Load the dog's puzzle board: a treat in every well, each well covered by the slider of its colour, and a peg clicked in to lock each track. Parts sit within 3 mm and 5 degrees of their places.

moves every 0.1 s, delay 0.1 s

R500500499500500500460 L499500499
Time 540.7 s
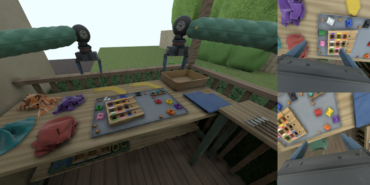C532 R553548389500600500599500516110e656513320 L422557396500600500599500516110e339519302

R497501500500500500460 L495501497
R493504501500500500460 L488501495
R487508503501500500460 L475501491
R479513505501500500460 L461500487
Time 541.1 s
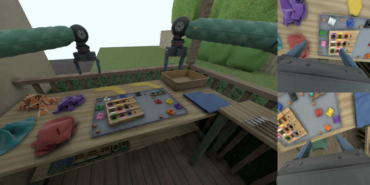C532 R552549390500600500599500516082e655513321 L419557395500600500599500516110e337519300

R470518508500499500470 L451500484e477508472
R462522511 L447501483e476508468
R459525513e467495529 L448501483e478510469
R457527515500499500500e464497531 L446500482e478512468
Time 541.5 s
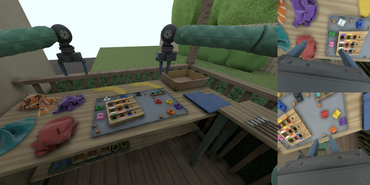C532 R537558395500600500599500517034e647512329 L397557388500600500599500515110e328523288

R457527514e463500531 L447500482e481511469
R457527514e462502530 L447500483e483511470
R457527514e461504529 L452500484e486510473
R458526514501499500500e460505528 L459500486e489509478
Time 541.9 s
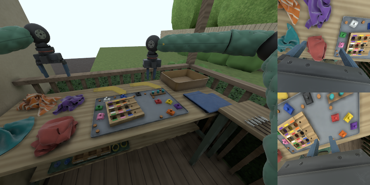C532 R518569402500600500598500518034e632511342 L374557381500600500599500515110e318528272

R459527514e460507527 L469500489e492507485
R458527514500499501500e459509526 L481500492
R457528515500499501500e457511525 L491500496
R458527515e457512523
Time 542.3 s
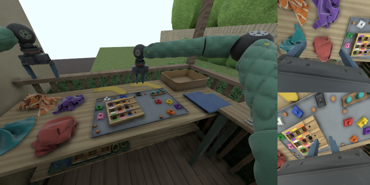C532 R499581408500600499598500519034e615513353 L362557377500600500599500516110e314531264

R458527514501499500500e455513522 L501499499
R457527514e453514521
R457527515501499501500e453516519
R458527515e453517517
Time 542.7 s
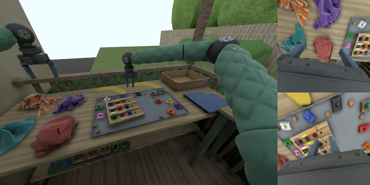C532 R480593415501600500598499520034e596518362 L361557377500600500599500516110e314531263

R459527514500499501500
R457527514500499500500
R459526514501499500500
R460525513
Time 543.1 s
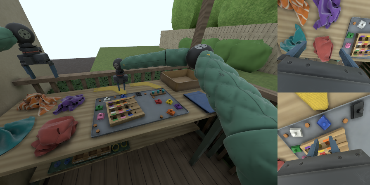C532 R461605422501600499598500521034e576525369 L361557377500600500599500516110e314531263

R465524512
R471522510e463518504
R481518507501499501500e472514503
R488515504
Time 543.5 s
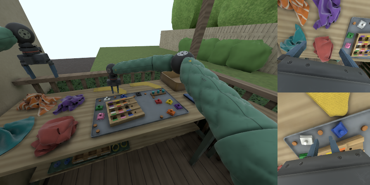C532 R446615427500600500598500522034e558534372 L362557377500600500599500516110e315531263

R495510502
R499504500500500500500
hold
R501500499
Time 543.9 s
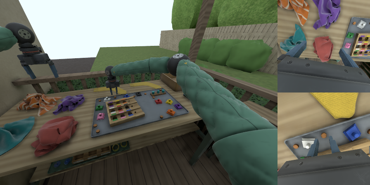C532 R443619428500600500597500523034e554537372 L362557377500600500599500516110e315531263

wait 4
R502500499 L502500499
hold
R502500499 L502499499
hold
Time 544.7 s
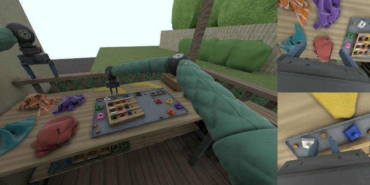C532 R444619428500600500597500523034e554537372 L362557377500600500599500516110e315531263

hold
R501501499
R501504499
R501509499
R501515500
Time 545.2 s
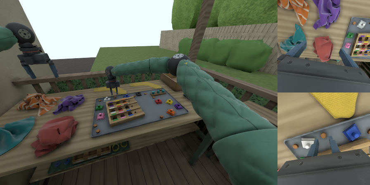C532 R444619428500600500597500523034e554537372 L362557377500600500599500516110e315531263

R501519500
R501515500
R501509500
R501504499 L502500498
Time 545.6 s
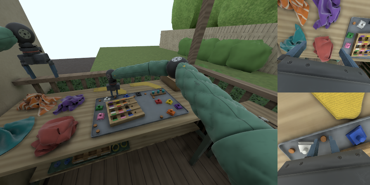C532 R444627428500600500597500523034e554541373 L362557377500600500599500516110e315531263

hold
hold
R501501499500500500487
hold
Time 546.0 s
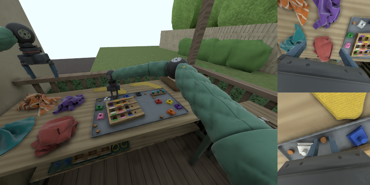C532 R444628428500600500597500523034e553542373 L362557376500600500599500516110e315531263

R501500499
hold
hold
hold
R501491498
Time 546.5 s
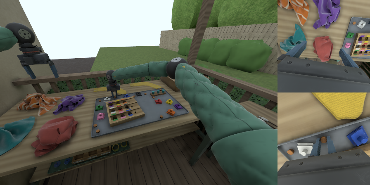C532 R444628428500600500597500523021e553542373 L362557376500600500599500516110e315531263

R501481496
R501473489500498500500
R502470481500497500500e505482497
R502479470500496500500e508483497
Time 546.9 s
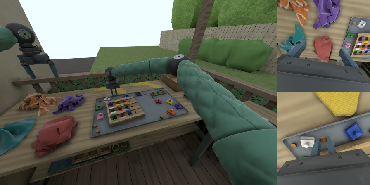C532 R444619425500600500597500525021e555538372 L362557376500600500599500516110e315531263

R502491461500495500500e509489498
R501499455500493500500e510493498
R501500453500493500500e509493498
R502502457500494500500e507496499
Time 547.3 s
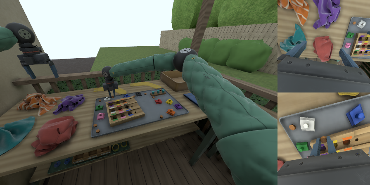C532 R444615408500600501594500533021e561530371 L362557376500600500599500516110e315531263

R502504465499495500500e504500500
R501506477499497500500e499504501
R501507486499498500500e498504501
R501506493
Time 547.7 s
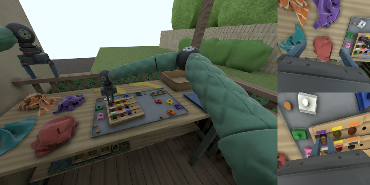C532 R444617395500600500592500539021e564528371 L362557377500600500599500516110e315531263

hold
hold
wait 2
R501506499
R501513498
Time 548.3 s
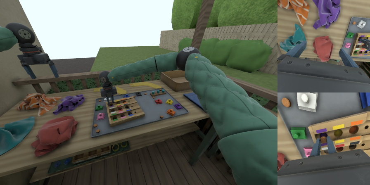C532 R444618394500600500592500539021e564529371 L362557377500600500599500516110e315531263

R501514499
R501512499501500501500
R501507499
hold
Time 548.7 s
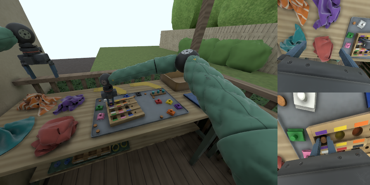C532 R444623394500600500592500539021e563532371 L362557377500600500599500516110e315531263

hold
R501500500500500500505
hold
R500500499
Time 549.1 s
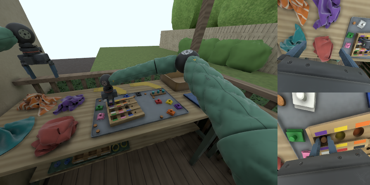C532 R444624394500600500592500539026e563532371 L362557377500600500599500516110e315531263

hold
R501500499
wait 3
R500499500
R499498501500500500474
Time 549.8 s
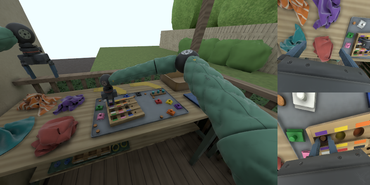C532 R444624394500600500592500539026e563532371 L362557377500600500599500516110e315531263

hold
hold
hold
hold
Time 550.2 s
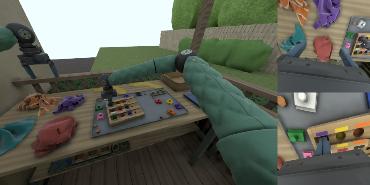C532 R444623394500600500592500539000e563532371 L362557377500600500599500516110e315531263

R501503500
R501505500
R501504499
R501502499
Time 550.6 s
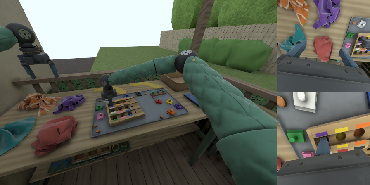C532 R444624394500600500592500539000e563533371 L362557377500600500599500516110e315531263

R503501498
R504501497
hold
R502500499
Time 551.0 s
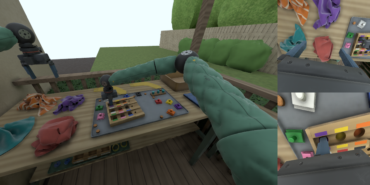C532 R444625394500600500592500539000e563533371 L362557377500600500599500516110e315531263

R501497499
R501494499500500500534
R501495499
hold
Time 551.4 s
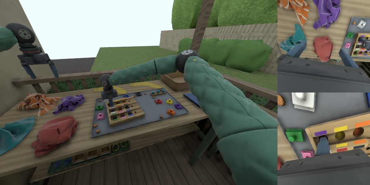C532 R445623394500600500592500539000e564532371 L362557377500600500599500516110e315531263

hold
hold
hold
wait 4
R501492499
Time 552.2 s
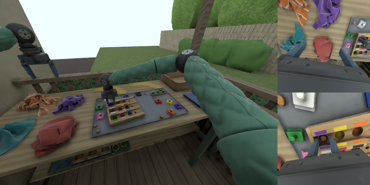C532 R445623394500600500592500539034e564532371 L362557377500600500599500516110e315531263

R501484499
R498483501
R494486504e490495499
R486493509500501500500e481499500
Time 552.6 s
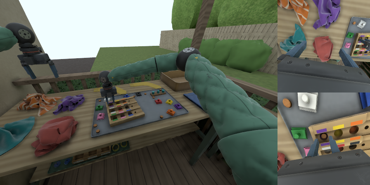C532 R444617394500600500592500539034e564529371 L362557377500600500599500516110e315531263

R478498514500502500500
R471500519500503500500
R464500523500503500500
R461500525501503500500
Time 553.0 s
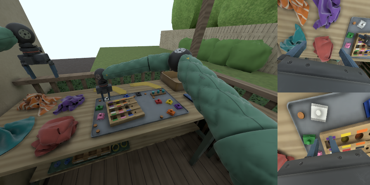C532 R432616402500600500593500536034e554530371 L362557377500600500599500516110e315531263

R462500525501503501500
R468502521501502501500
R475505517501502500500
R483506511
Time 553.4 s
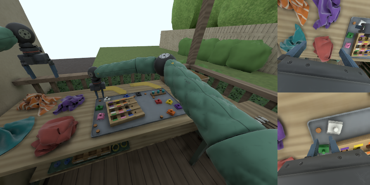C532 R417616412500600500595500532034e536536370 L362557377500600500599500516110e315531263

R490508506500501501500
R496505503
hold
R501499499501500500500
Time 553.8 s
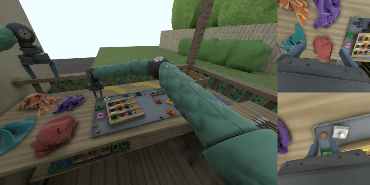C532 R413619415500600499595500531034e529540369 L362557376500600500599500516110e315531263

hold
hold
hold
R501505500e493504499
R501510500e493506499
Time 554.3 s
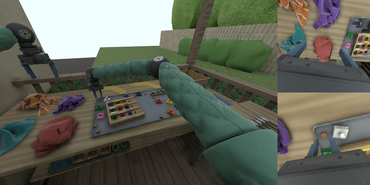C532 R413619415500600500595500531034e529539369 L362557376500600500599500516110e315531263

R501516499
R502519499
R501515499
R501509499
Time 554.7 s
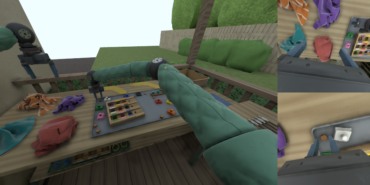C532 R413625415500600500595500531034e528542369 L362557377500600500599500516110e315531263

R501504499
R501502500
R501501500500500500487
hold
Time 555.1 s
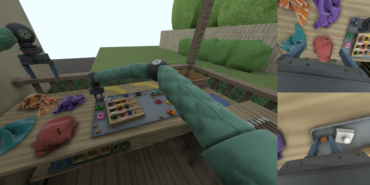C532 R412627415500600500595500531034e527543369 L362557376500600500599500516110e315531263

hold
hold
hold
hold
R502490499
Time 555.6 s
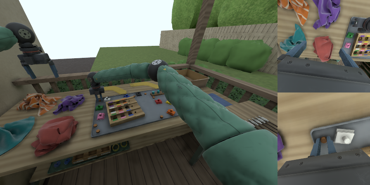C532 R413628415500600500595500531021e527544369 L362557376500600500599500516110e315531263

R505480498
R511472495
R519471492500499500500
R529479490500498500500
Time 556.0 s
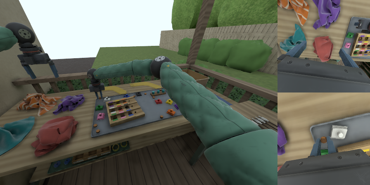C532 R416619414500600500595500531021e531539369 L362557376500600500599500516110e315531263

R538492487500498500500e536487503
R546498484500497500500
R550499482499497500500
R550501482499497500500
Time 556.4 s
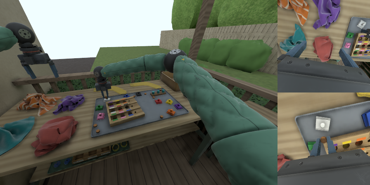C532 R433614408500600501594500535021e548531371 L362557377500600500599500516110e315531263

R549501483
R541503485500498500500e536496498
R532505488
R522507492499499499500
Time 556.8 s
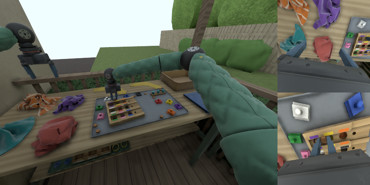C532 R451615401499600501592500538021e569529370 L362557377500600500599500516110e314531263

R514508496499499499500
R507505498500499500500
R503502499
hold
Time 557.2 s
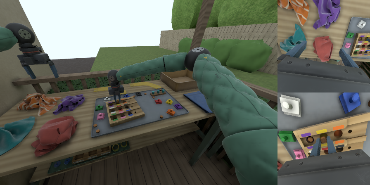C532 R457618400500600500592500539021e575529370 L362557377500600500599500516110e315531263

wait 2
R501500499
R501501499
R501506499
R501512499
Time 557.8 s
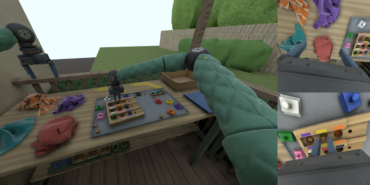C532 R457618400500600500592500539021e575529370 L362557377500600500599500516110e315531263

R501514499
R501512499
R501506499
R501502499
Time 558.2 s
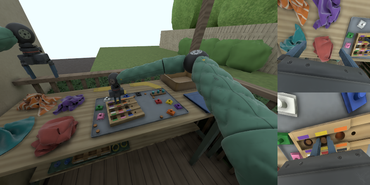C532 R457623399500600500592500539021e574532370 L362557377500600500599500516110e315531263

hold
R501501500500500500505
hold
hold
R501500499
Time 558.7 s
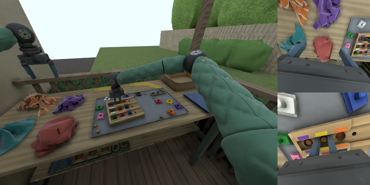C532 R457624400500600500592500539026e574533371 L362557377500600500599500516110e315531263

hold
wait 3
R501492499
R500484497500500500508e497490498
R498481490e497489498
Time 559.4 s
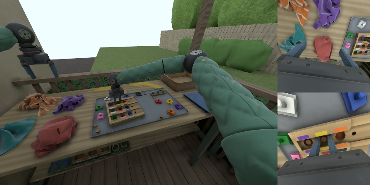C532 R457622399500600500592500539026e574532370 L362557377500600500599500516110e315531263

R496484483e497491498
R493490475
R490497467
R488500459
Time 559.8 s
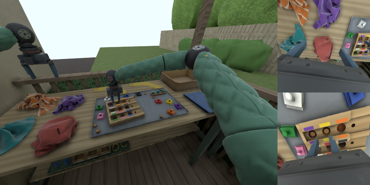C532 R454615393500600500592500539034e574526369 L362557377500600500599500516110e315531263

R487501454e486495500
R486501452e483494500
R485500450e481494500
R486500451e480496500
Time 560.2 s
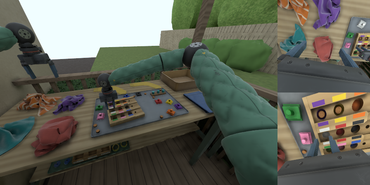C532 R448616374500600500592500539034e569523369 L362557377500600500599500516110e315531263

R486500451e478495499
R486500452e476496499
R486501455e476497499
R489503464e478498499
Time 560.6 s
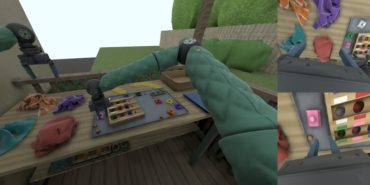C532 R442616352500600500592500539034e560520368 L362557377500600500599500516110e315531264

R492505471
R495506480
R498508488
R500505494
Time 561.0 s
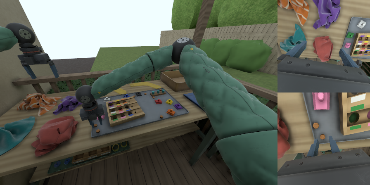C532 R437617340500600500592500539034e552519368 L362557377500600500599500516110e315531264

hold
hold
hold
hold
R500505499
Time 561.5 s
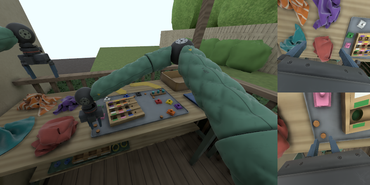C532 R437619338500600500592500539034e551520368 L362557377500600500599500516110e315531264

R500511499
R501517498
R501519498
R501515498
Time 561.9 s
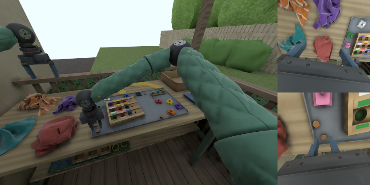C532 R437623338500600500592500539034e550522369 L362557377500600500599500516110e315531264

R501509499
R501505499
hold
R501501500
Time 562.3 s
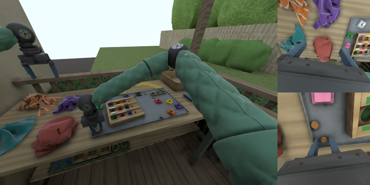C532 R437627338500600500592500539034e549525369 L362557377500600500599500516110e315531264

R501501500500500500486
hold
R501500499
hold
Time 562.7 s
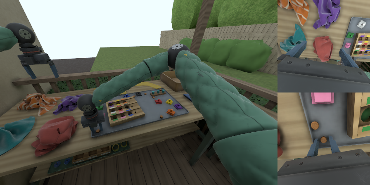C532 R437628338500600500592500539028e549525369 L362557377500600500599500516110e315531264

hold
hold
R501490500e500493498
R502480503
R506472510
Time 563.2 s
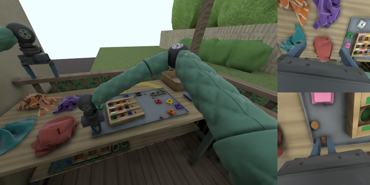C532 R437627338500600500592500539020e549524369 L362557377500600500599500516110e315531264

R511470518
R515480528
R519493537e526502501
R523499544e527505501
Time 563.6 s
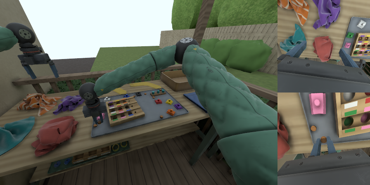C532 R441615346500600500592500539020e558519368 L362557377500600500599500516110e315531264

R525500549e528507501
R525500549e528509501
R525500549e525510501
R525501549e522511501
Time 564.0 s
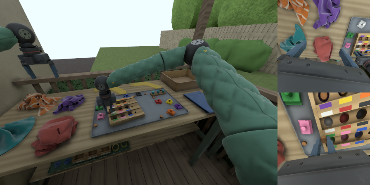C532 R451614367500600500592500539020e571521368 L362557377500600500599500516110e315531264

R525501550e520510500
R525501549e517510500
R524500547e515509500
R520502540e509509501
